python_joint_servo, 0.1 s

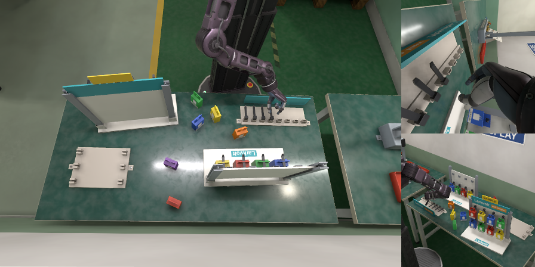R joints 37 28 -100 92 -28 -44 41, 418 -6 102, 61 -19 -77, 34 94 4, 14, tips 13 21 104, 13 58 105, 5 37 62, -8 34 56, -18 33 50. Torso joints 823. Base. Camera 746 -446 920, -33 11 -94, 20 98 4
arm.servo_j([0.648, 0.494, -1.747, 1.603, -0.495, -0.764, 0.707])
arm.gripper.move(0.014)
arm.move_thumb(0.013, 0.021, 0.104)
arm.move_index(0.013, 0.058, 0.105)
arm.move_middle(0.005, 0.037, 0.062)
arm.move_ring(-0.008, 0.034, 0.056)
arm.move_little(-0.018, 0.033, 0.050)
torso.move(0.823)
base.move(0.000, 0.000, 0.000)

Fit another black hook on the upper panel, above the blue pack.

arm.servo_j([0.594, 0.437, -1.775, 1.503, -0.606, -0.714, 0.697])
arm.move_little(-0.018, 0.033, 0.051)
